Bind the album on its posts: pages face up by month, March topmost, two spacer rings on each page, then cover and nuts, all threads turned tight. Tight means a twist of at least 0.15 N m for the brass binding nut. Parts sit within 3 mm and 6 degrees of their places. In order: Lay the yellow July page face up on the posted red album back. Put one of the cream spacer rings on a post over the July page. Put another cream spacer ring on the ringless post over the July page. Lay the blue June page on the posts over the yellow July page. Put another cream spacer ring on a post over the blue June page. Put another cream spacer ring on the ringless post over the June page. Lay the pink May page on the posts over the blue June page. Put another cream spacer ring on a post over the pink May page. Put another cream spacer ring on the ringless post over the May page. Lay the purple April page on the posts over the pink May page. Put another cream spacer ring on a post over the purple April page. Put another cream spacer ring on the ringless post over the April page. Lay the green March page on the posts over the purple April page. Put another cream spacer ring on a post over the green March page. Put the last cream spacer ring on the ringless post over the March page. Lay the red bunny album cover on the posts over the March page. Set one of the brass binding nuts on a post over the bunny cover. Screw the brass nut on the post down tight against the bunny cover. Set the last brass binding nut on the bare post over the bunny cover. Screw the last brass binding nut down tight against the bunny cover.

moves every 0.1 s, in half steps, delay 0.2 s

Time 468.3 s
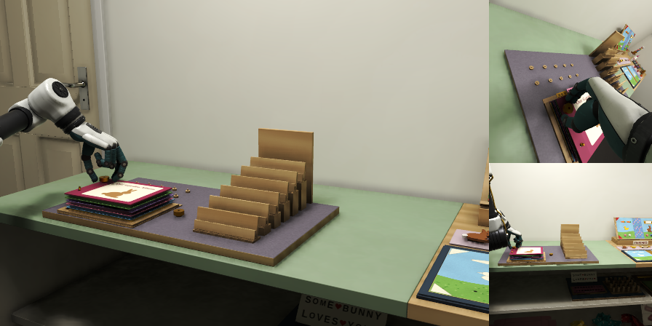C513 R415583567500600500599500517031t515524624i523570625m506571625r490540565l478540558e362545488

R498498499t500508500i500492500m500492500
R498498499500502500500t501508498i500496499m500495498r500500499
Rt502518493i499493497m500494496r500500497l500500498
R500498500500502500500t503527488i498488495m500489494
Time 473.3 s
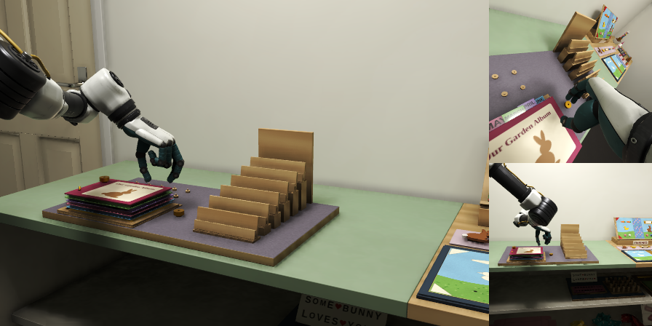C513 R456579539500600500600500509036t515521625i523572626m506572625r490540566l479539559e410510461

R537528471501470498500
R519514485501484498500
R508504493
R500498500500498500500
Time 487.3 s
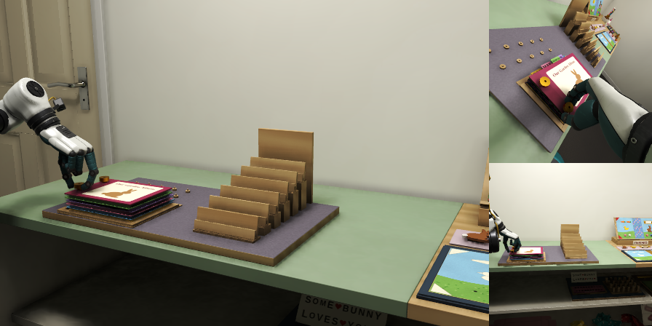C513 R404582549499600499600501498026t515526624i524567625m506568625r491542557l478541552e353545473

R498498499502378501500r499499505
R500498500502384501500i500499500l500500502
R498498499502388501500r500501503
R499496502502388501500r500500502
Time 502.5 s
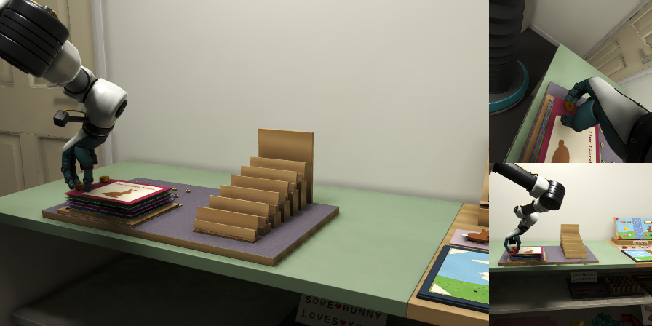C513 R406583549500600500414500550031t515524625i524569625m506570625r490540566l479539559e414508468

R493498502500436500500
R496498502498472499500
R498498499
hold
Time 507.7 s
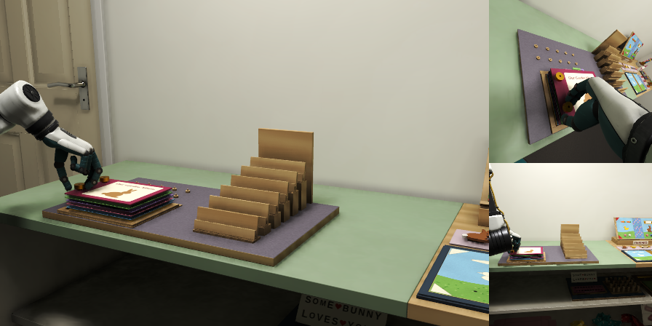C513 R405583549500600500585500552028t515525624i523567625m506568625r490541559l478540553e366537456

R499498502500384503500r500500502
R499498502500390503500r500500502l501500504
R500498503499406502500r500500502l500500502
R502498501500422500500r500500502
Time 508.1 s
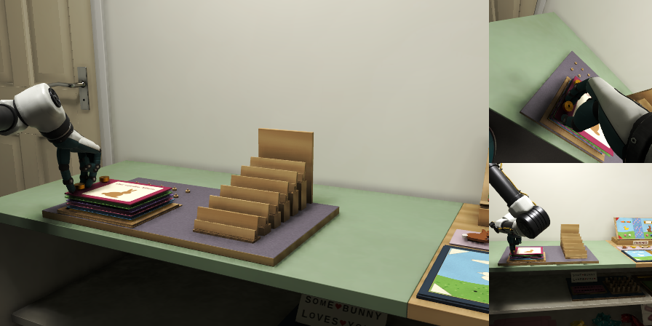C513 R405583548500600500524500597030t515525624i523569626m506569625r490541562l479539558e398514447

R500498503500432500500r500500502l500500501
R502498501500434500500r500500502
R502498501500436500500
R502496501500436500500
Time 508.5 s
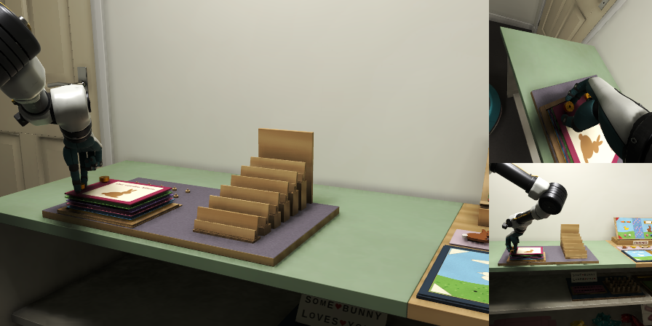C513 R405583548500600500473500596030t515524624i523569626m506569625r490541565l479539559e414499455

R500496503499434502500
R499496502499426502500
R498496503499416502500
R495496504502406501500
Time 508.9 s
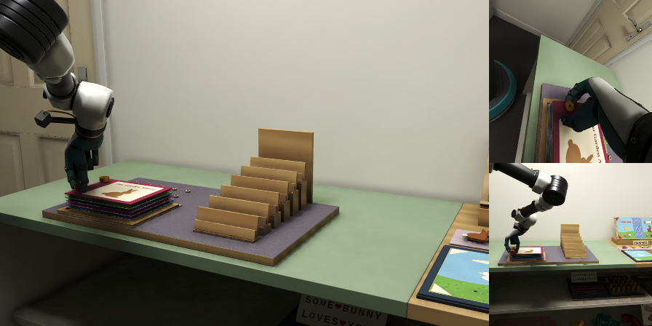C513 R406583548501600500435501576030t515524624i523569626m506569625r490541566l479539560e418498462

R494496505502402501500
R492498504500400500500
R493498502497424500500
R496498502497460500500
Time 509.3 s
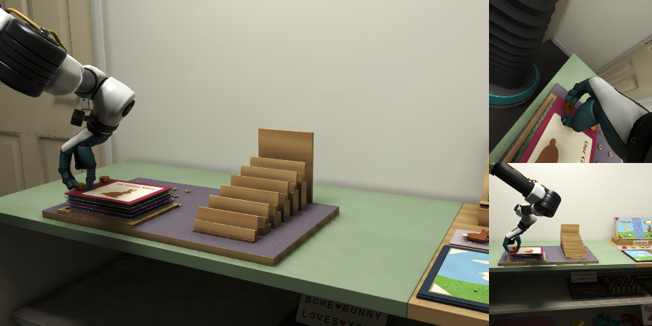C513 R406583549500600501403500525030t515524624i523569626m506569625r490541566l479539560e410516474

hold
hold
hold
hold
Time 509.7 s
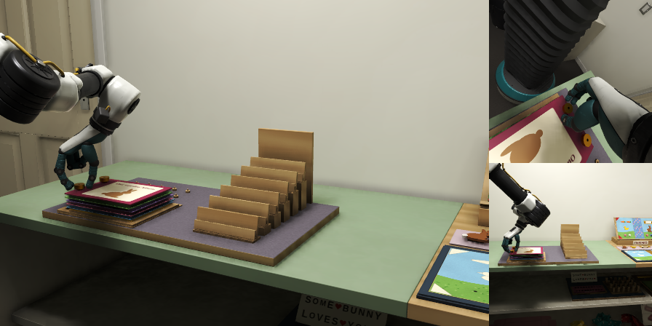C513 R405583549499600500400499499030t515524624i523569626m506569625r490541566l479539560e407521479

R497498500498504499500t500503500i500497500m500499500
R497498500500508500500t500505500i500495500m500496500
R497498500501510498500t500505500i500494500
R498498499501510498500t500505500m500496501
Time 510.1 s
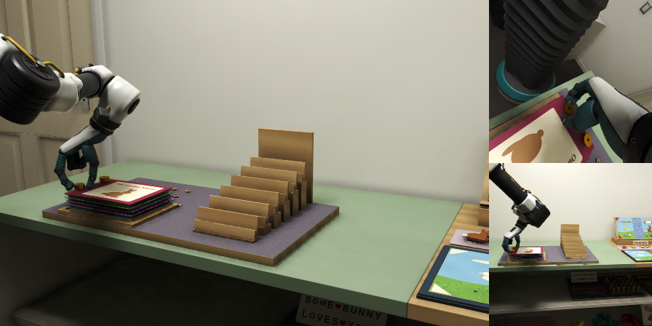C513 R405583549500600500400500501027t515526624i523567626m506569625r490541566l479539560e407521478

R497498500500510500500t500501500i500499500
R497498500500512500500t501506498i500497499m500498499l500500499
R499498502500518500500t501511496i499495498m500497497r500500497l501500497
R499496502500530500500t501506498i500498499m500499498
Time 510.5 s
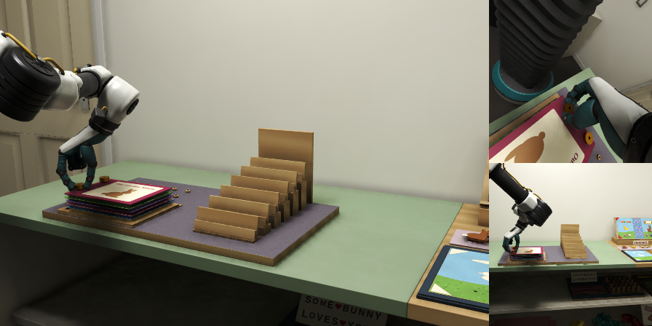C513 R405583549500600500400500508019t515529625i523563626m506564626r490541566l479539560e408519476

R500496500500554500500t501507498i500497499m500497499r500500497
R500496497500578500500t501510498i499494499m500495499r500500497l501500497
R501496496500588500500t502514496i499492498m500492498
R500498497500582500500t502516495i498491497m500491497r500500497
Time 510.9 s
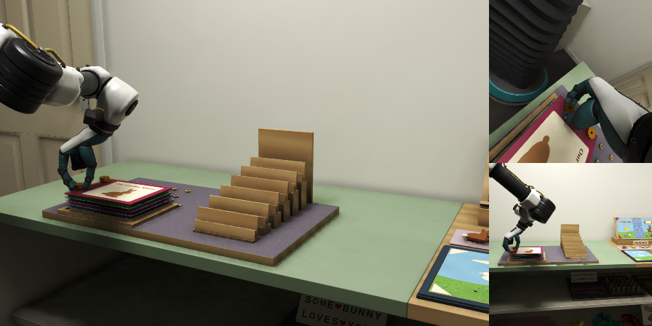C513 R405583549500600500406500533017t515532623i524562625m506565624r490541563l479539557e413510469

R500498500501576498500i498491497m499490496r500500497l500500498
R500498500501572498500t503513496l500500498
R500498500501568498500t502512497m499491497r500501497l500501498
R497498500500566500500t502511497i499492497m500492497
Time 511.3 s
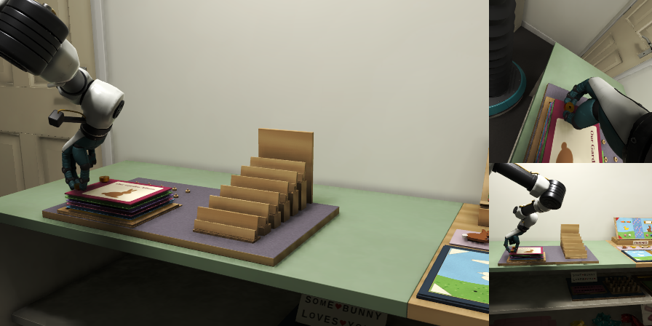C513 R405583549500600500436500577015t515534623i524562625m506565625r490540559l479539554e418496461

R497498500500568500500t501510497l500501499
R497498500501574498500t501509497i499493498m501494498r499501499l500501499
R497498500500580497500t501508497i499494498
R497498500500588497500t502507498r499501499l500501499
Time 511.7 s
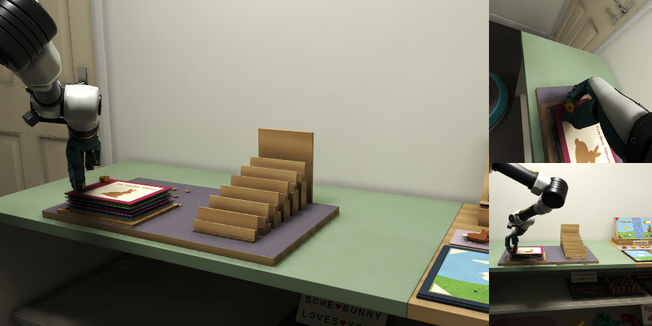C513 R405583549499600500475500597015t515533624i524561625m506565625r490541557l479540552e411502452

R499498502498598499500r500501499
R499498502498608499500t502508498
R499498502498614499500l500501500
R497498500498620499500
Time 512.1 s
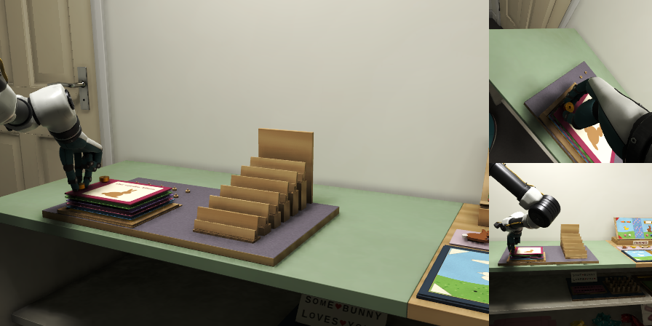C513 R405583549499600500533500594016t515533624i524562625m507565625r490542556l478541551e387523447

R499498502498622499500
R499498502497622498500
R498498503496622499500
R498498503497620500500
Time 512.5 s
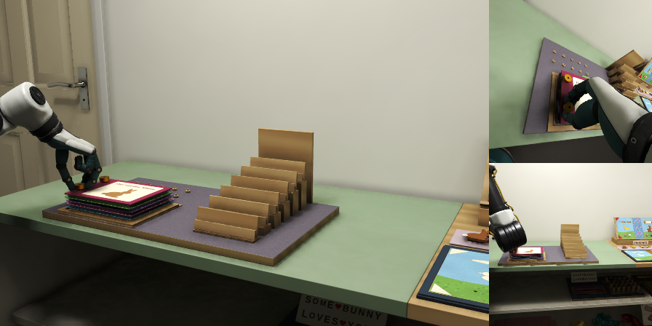C513 R405583549499600501590500544016t516532624i524562625m507564625r490543556l478542551e358542463

R499498502497620500500
R503498500498616499500
R501496498498584499500
R501496498498542499500
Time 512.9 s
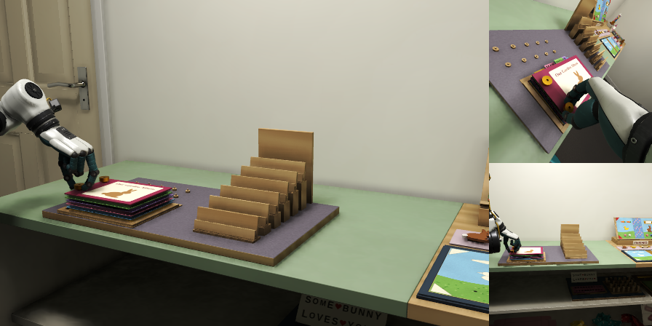C513 R405583550499600501594501466016t516532624i524561625m507564625r490543556l478542551e352547486

hold
hold
R498496499500482500500t501509498i499497499m499497499
R498496499500460500500t500504499i500499500m500499500
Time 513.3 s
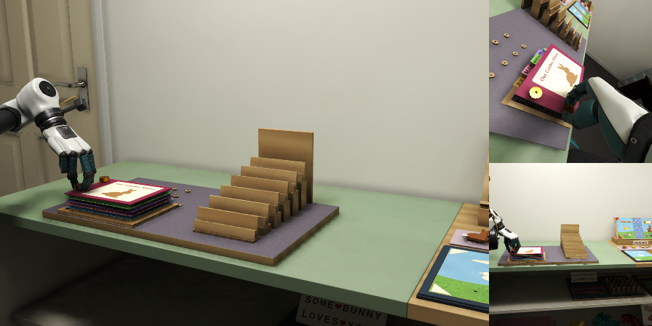C513 R405583550500600500581500442016t515531624i524560625m507563625r490543556l478542551e354546491

R496498499500426500500t500499500i500501500m500501500
R493498500500398500500t499497500i500503500m501503500
R492498497500382500500t499495500i500505500m500505500
R495496496501378498500m500505500
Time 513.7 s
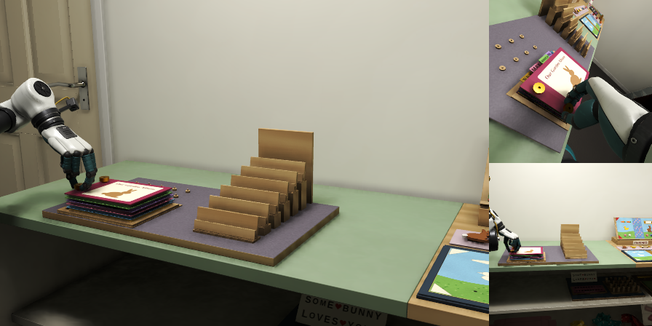C513 R405583550500600500595500470018t516530624i524562625m506564625r490543556l478542551e352546481

R497496498503376500500m500502500
R498496499503376500500
R497496500502378501500t500499500i500502500r500498503l500500502
R497496500500382500500m500501500r500497503l501498505
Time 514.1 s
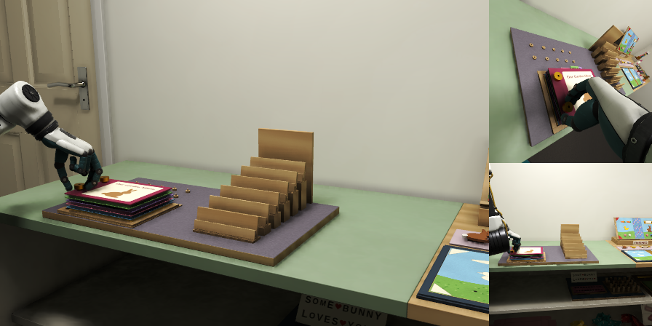C513 R405583549500600500588500547027t515526624i524566625m507569625r490543556l478542551e364538457

R496496502500382500500t499498500m500501500r500497503
R496496502502386501500r500500502
R496496502502398501500r500500501
R499496502502414501500r500501501
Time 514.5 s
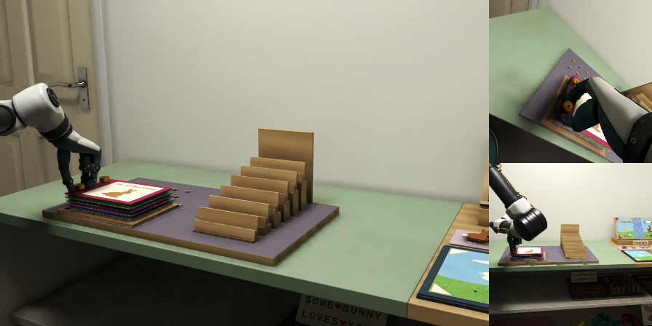C513 R405583548501600499531501595029t516525624i524568625m507569625r490540559l479540555e395517447

R498496503502428501500r500501501
R498496503502432501500
R499496502502432501500r500500502
R500498503500434500500l500499501
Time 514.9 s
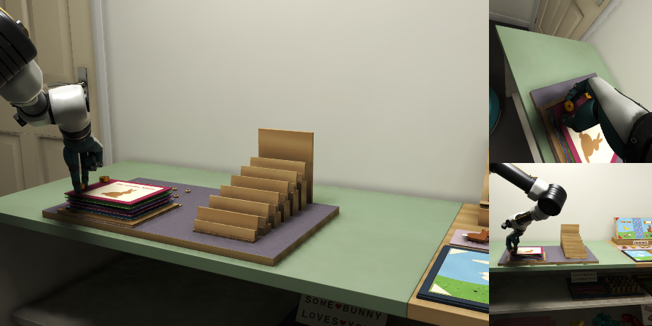C513 R405583548501600500476500597030t515524624i524568625m507569625r490541561l479540556e413500454

R500498503499434502500r500500502
R498496503499430502500t499500500
R498496503499418502500
R496496505502408501500
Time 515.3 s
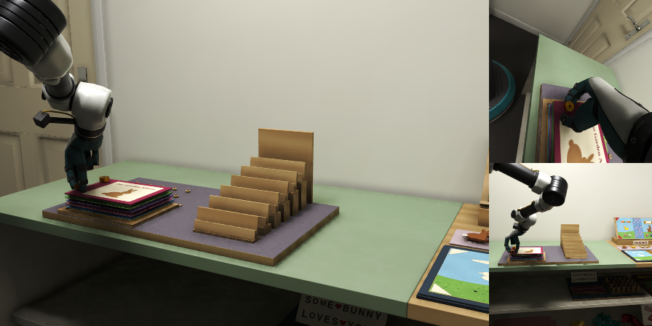C513 R406583548501600500437501577030t516524624i524568625m507569625r490541563l478539557e418498462

R495496504502400501500
R493496502500398500500r500500501l500500501
R493498502497418500500i500501500r500500502l500500502
R495498504497454500500
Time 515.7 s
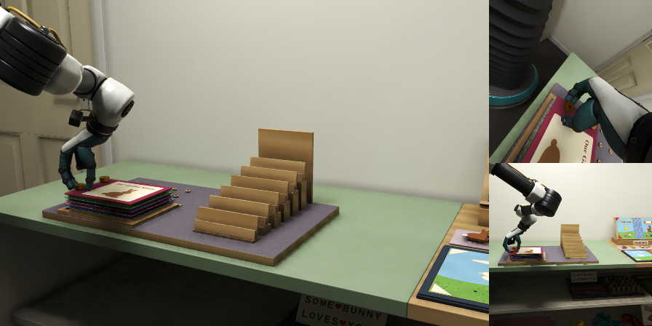C513 R406583549500600501404500528030t515524624i524568625m507569625r490541563l478539557e410515473

Rr500500502
Rl501500501
hold
hold
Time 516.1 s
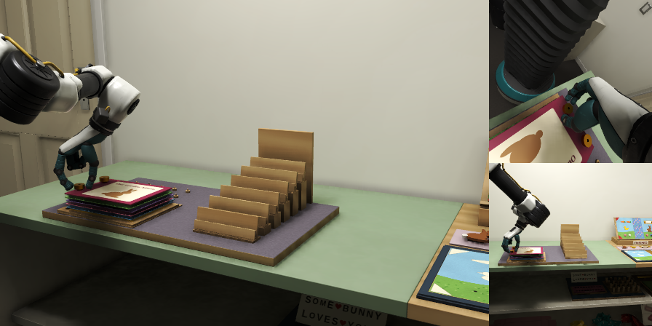C513 R405583549499600500400499499030t515524624i524569625m507569625r490541565l478539559e406521479

hold
R499498502501504498500t500504500i500496500m500496500
R499498502501508498500
R498496499500510500500t500504500m500496500
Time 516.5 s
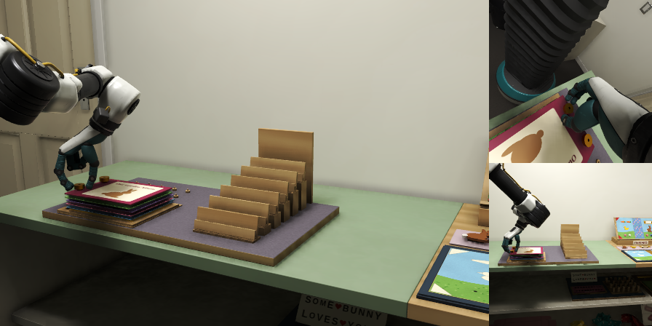C513 R405583549500600500400500499030t515524624i524569625m507569625r490541566l479539559e406521479

R498496499500510500500t500504500i500496500m500496500
R499498502500510500500
R499498502500512500500t501506498i499497499m499497499r500500499
R497498500500520500500t502514495i499494498m499494497r500500497l500500498
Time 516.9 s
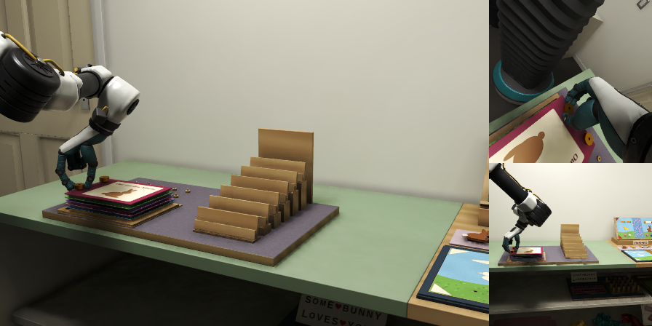C513 R405583549500600500400500506020t515529624i524564625m507564625r490541566l479539559e408519477

R498496499500530500500t501515495
R498496499500554500500t502516495i499493498m500494497r500500497l501500497
R500496497500576500500t502518494i498492497m500492497r500500497
R500496497500586500500t503520493i498490497m500491497l501501497
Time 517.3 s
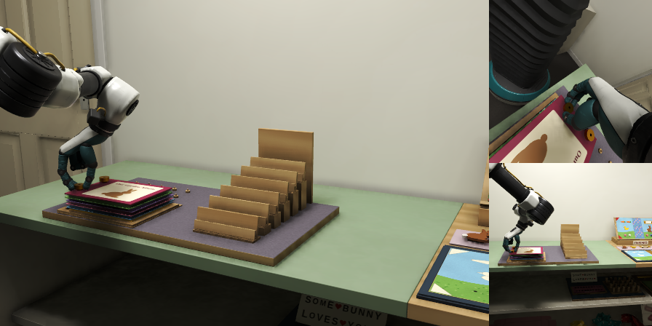C513 R405583549500600500402500521016t514532623i524563625m506563624r490541563l479539558e411514472

R500498497500582500500t503521492i498489496m500490496r500500497
R500498497501576498500t504520493r500500497l500500498
R498498499501574498500t503518494i498490497l500500498
R498498499500570500500t503516495m499490496r500501497l500500498
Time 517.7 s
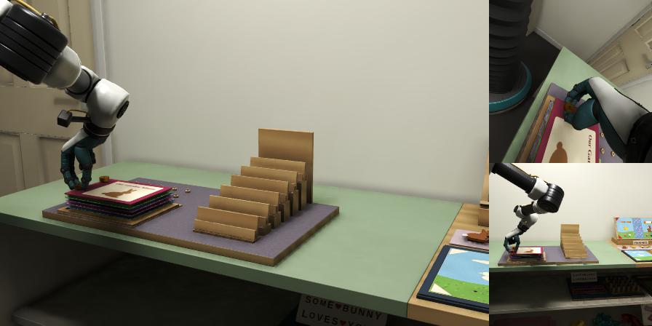C513 R405583549500600500427500568015t514533623i524563625m506563624r490541560l479540555e418498462

R497498500500566500500t502515495i498490497m499491496l500501498
R497496500500566500500t502514496i499491497m499492497
R497496500500572497500t502513496r499501499l500501499
R497498500500580497500t502512496m500493497
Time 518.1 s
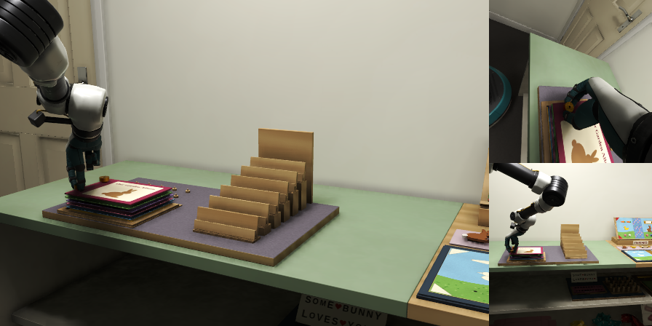C513 R405583549499600500465500594015t515533623i524564625m506563624r491541557l479540552e414499455

R497498500500588497500t502511496i498492497r499501499l500501499
R497498500501598498500i498493498r500501499
R496498502498608499500i498492498
R498498503498614499500t501514495i498491497m500492497
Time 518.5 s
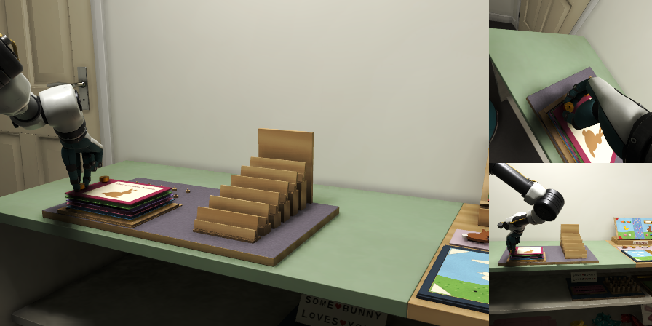C513 R405583549499600500517500599015t515533623i524564625m505563624r490542556l478541551e394517447

R498498503498618499500t501515495i498490497
R498498503498620499500
R498498503498622499500t500515495
R498498503497620500500
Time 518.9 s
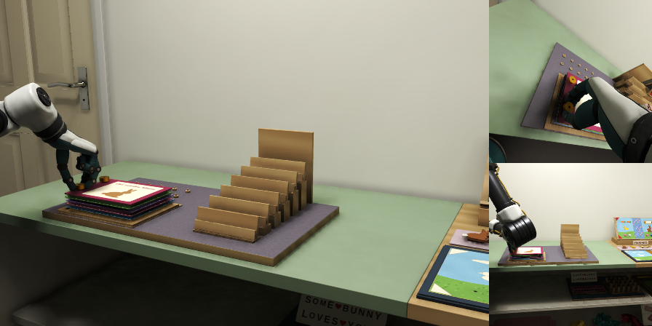C513 R405583549499600501580500560015t516533623i524564625m505563624r490543556l478542551e363539458

R499496504497618500500
R502496501497620500500
R503496500498616499500
R503496500498584499500t501514495i499492497
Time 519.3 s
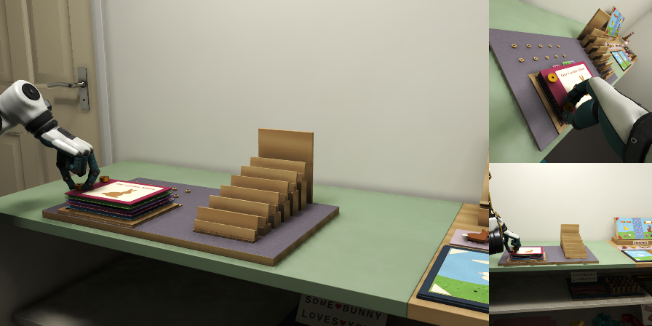C513 R405583550499600501599501486015t515533623i523563625m505563624r490543556l478542551e352546481

R501496498498542499500
Ri499493498m501494498
hold
hold
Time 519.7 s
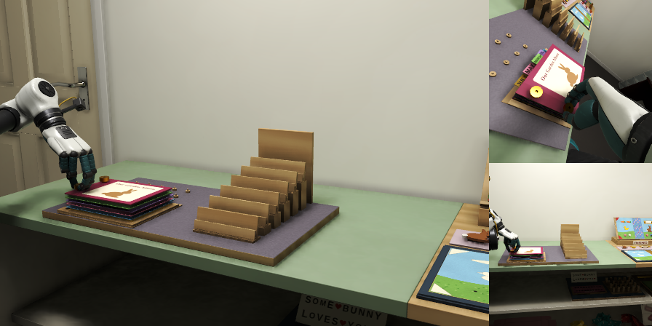C513 R405583550500600500581500441015t513531623i524562624m505562624r490543556l478542551e354546491

R498496499500482500500t501510498i499496499m500496499
R498496499500460500500t500502500i500499500m499499500
R496498499500426500500t500498500i500502500m499502500
R494498501500398500500t499496500i500504500m500504500
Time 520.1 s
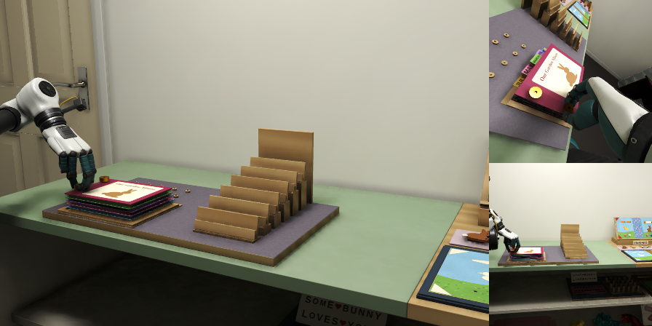C513 R405583550500600500584500446016t514531624i524562625m506562625r490543556l478542551e353547488

R494498498500382500500
R497496498500378500500
R498496499503378500500t500498500m500502500r500499502l500499501
R498496499503380500500t501498500i500502500m500502500r500497503l501497503
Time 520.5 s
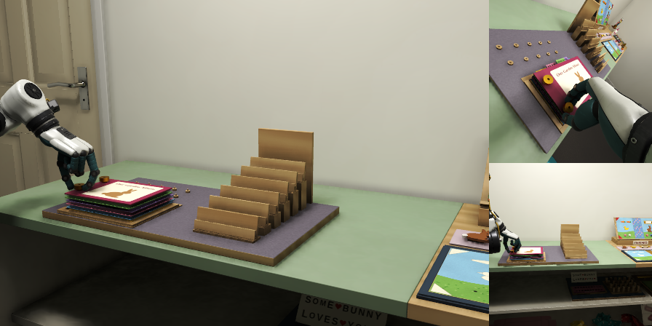C513 R405583549500600499600500509024t514527624i524566625m506566625r490543556l478542551e354544469

R498498499502380501500m500502500r500498506l501498505
R498498499500382500500t501498500i500502500m500502500
R497498500500384503500r500500503l500500502
R497498500500386503500i500501501r500500502l500500502
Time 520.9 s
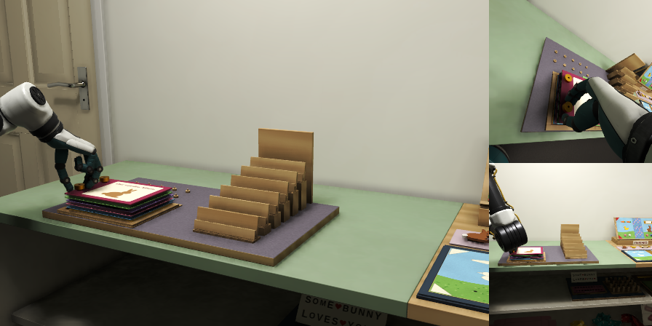C513 R405583549501600500563500578027t514526624i524568625m506568625r490540560l479539555e379529449

R499496502500400503500r500500502
R500496503502418501500r500500502l500500502
R500496503500430500500r500500502l500500502
R500498503500432500500r500500502
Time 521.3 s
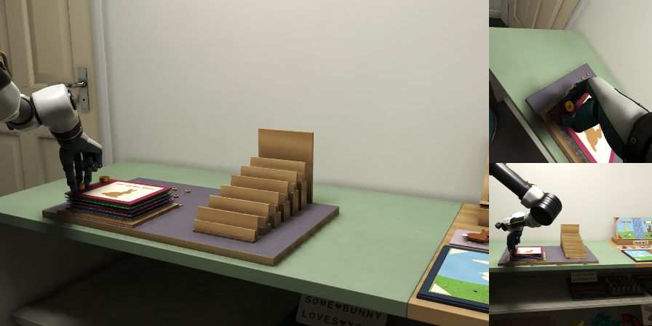C513 R405583548500600500497500600030t515524624i524569626m506569625r490540563l479539557e407506450

R503498502499434502500r500500502l501500502
R503498502499434502500
R502498501500436500500
R498496503500428500500
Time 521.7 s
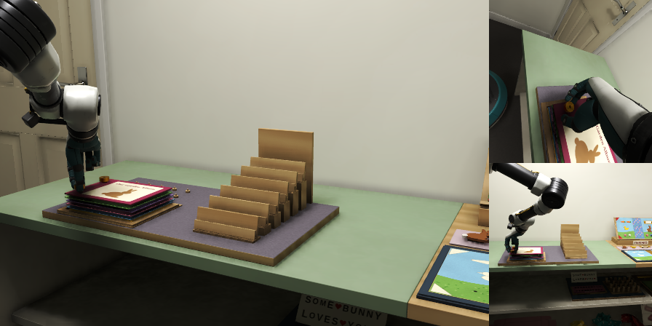C513 R405583548500600500454500589030t515524624i524569626m506569625r490540566l479539559e418496459

R498496503500416500500t500500501
R495496504499406502500
R495496504499402502500
R493498502499400502500
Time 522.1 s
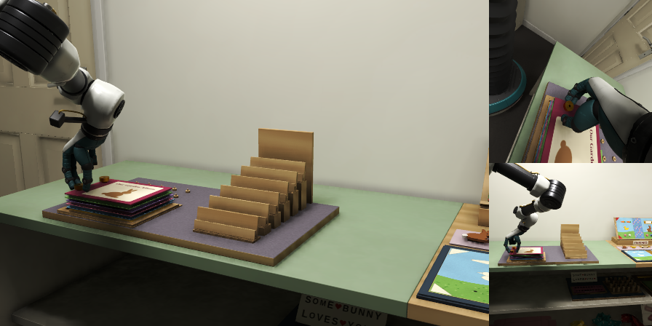C513 R406583549501600500417501556030t515524624i524569626m506569625r490540566l479539560e415506466

R493498502499422502500
R493498502497456500500
hold
hold
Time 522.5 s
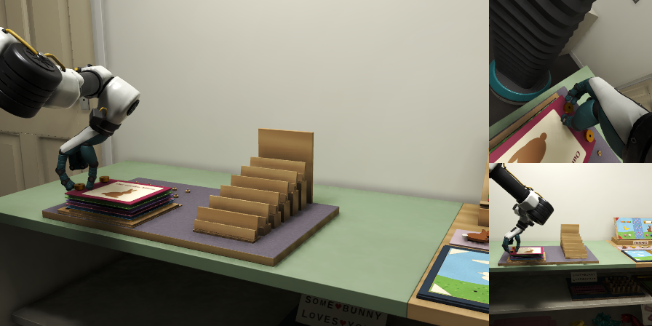C513 R405583549499600500400499500030t515525625i524569626m506569625r490540566l479539560e407521478

hold
hold
Rt500503500i500498500
R499498502501504498500t500507500i500494500m500496501
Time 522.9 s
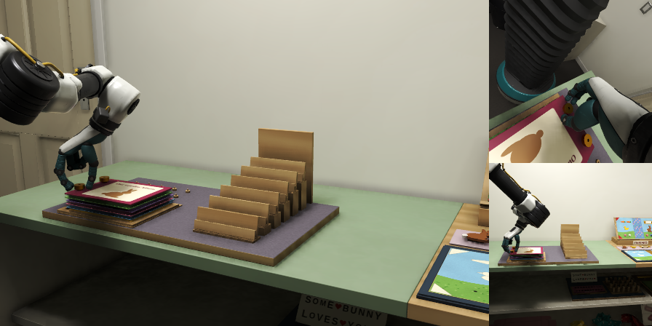C513 R405583549500600500400500499030t515525625i524569626m506569625r490540566l479539560e406521479

R500498500501508498500i500494500
R498498499500510500500m500496500
R498498499500512500500t500503499i500498499m500499499
R497498500500512500500i500499500m500497500
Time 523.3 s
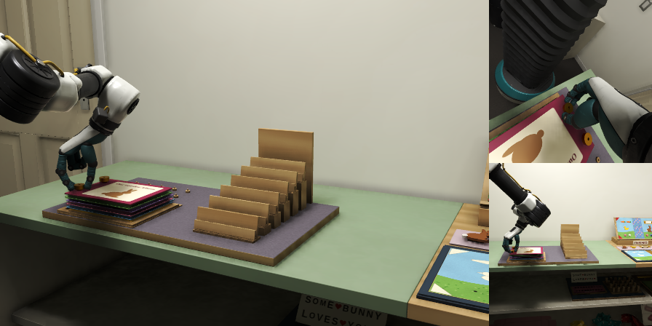C513 R405583549500600500400500503020t515529625i524563626m506565626r490540566l479539560e407520478

R497498500500512500500i500499500
R497498500500518500500t501504499i500498500m500499500
R497498500500528500500t501509498i499496499m500498499r500500498l500500498
R500498500500554500500t501511497i499496498m500497498r500500497l500500497
